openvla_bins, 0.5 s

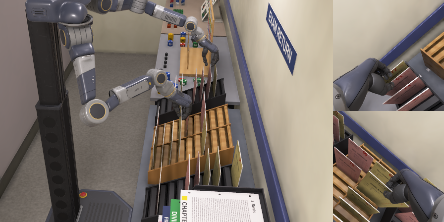R 65 13 1781, -3 79 61, 99 -6 12, 0, tips 16 39 124, 22 53 125, 4 51 124, -13 49 122, -28 49 109. L 232 -254 2193, -3 85 52, -99 -11 12, 14, tips 15 -32 124, 21 -61 126, 4 -61 125, -12 -62 122, -28 -64 110. Base. Camera 2014, 3 -85 -53

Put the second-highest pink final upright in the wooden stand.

128 123 138 130 128 128 0 128 128 128 128 128 128 128 128 128 128 128 128 128 128 128 134 130 137 128 128 128 37 128 128 128 128 128 128 128 128 128 128 128 128 128 128 128 128 128 128
